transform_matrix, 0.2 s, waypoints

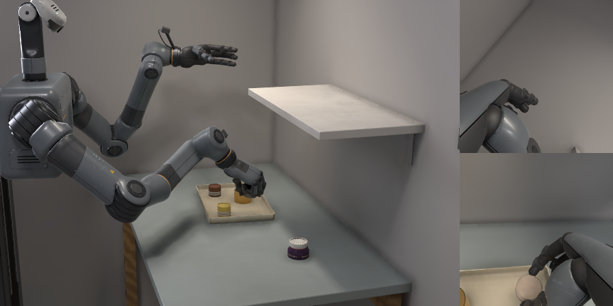R 650 22 75, 12 39 -91, 91 -42 -6, 21, tips 17 19 123, 26 69 125, 6 44 71, -13 40 63. L 584 236 454, 76 -64 -11, -65 -76 -5, 96, tips 17 13 122, 29 -106 124, 6 -107 125, -18 -107 121. Camera 403 -1861 754, 9 96 -28, 100 -10 0
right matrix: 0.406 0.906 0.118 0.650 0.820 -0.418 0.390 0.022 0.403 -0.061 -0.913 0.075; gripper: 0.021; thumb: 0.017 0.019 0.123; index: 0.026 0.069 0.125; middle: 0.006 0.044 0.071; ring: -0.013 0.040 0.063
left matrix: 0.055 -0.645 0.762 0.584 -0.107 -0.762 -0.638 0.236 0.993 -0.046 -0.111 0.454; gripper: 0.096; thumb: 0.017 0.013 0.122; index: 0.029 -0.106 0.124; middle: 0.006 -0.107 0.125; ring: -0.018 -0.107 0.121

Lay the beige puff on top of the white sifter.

right matrix: 0.510 0.844 0.166 0.654 0.764 -0.533 0.363 -0.029 0.396 -0.058 -0.917 0.074; gripper: 0.006; thumb: 0.017 0.023 0.124; index: 0.025 0.067 0.125
left matrix: 0.056 -0.643 0.763 0.584 -0.107 -0.764 -0.636 0.236 0.993 -0.046 -0.112 0.453
